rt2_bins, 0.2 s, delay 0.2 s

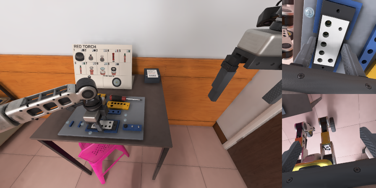R 301 -205 313, 0 0 -100, 0 -100 0, 110. L 385 208 39, 0 0 -100, 100 1 0, 49. Base. Camera 124 5 460, 75 5 -66, 6 -100 0

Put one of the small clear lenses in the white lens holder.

0 128 128 128 128 128 128 0 131 121 139 128 128 128 204 128 128 128
